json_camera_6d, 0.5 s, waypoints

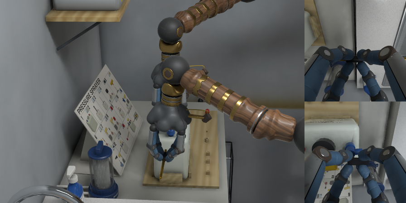R 61 37 1706, 1 93 36, -79 23 -57, 22, tips 0 -21 178, 22 0 178, -1 21 178, -21 1 179. L 39 160 1553, -9 88 46, 62 41 -67, 17, tips 0 18 178, 18 1 178, -1 -18 178, -19 -1 178. Base. Camera 1084, -3 -89 -45
{"right": {"position": [0.061, 0.037, 1.706], "rotation": [0.615, 0.280, -0.737, -0.788, 0.233, -0.570], "gripper": 0.022, "thumb": [0.000, -0.021, 0.178], "index": [0.022, 0.000, 0.178], "middle": [-0.001, 0.021, 0.178], "ring": [-0.021, 0.001, 0.179]}, "left": {"position": [0.039, 0.160, 1.553], "rotation": [0.782, -0.224, 0.582, 0.617, 0.414, -0.669], "gripper": 0.017, "thumb": [0.000, 0.018, 0.178], "index": [0.018, 0.001, 0.178], "middle": [-0.001, -0.018, 0.178], "ring": [-0.019, -0.001, 0.178]}, "base": [0.000, 0.000, 0.000]}

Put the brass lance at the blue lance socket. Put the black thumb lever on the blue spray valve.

{"right": {"position": [0.061, 0.045, 1.709], "rotation": [0.570, 0.308, -0.762, -0.821, 0.238, -0.518], "gripper": 0.007, "thumb": [0.000, -0.016, 0.176], "index": [0.018, 0.004, 0.176], "middle": [0.004, 0.016, 0.176], "ring": [-0.014, -0.004, 0.175]}, "left": {"position": [0.039, 0.160, 1.553], "rotation": [0.782, -0.225, 0.581, 0.617, 0.414, -0.669], "gripper": 0.002, "thumb": [0.000, 0.015, 0.177], "index": [0.013, -0.002, 0.176], "middle": [0.003, -0.014, 0.176], "ring": [-0.013, 0.004, 0.175]}, "base": [0.000, 0.000, 0.000]}
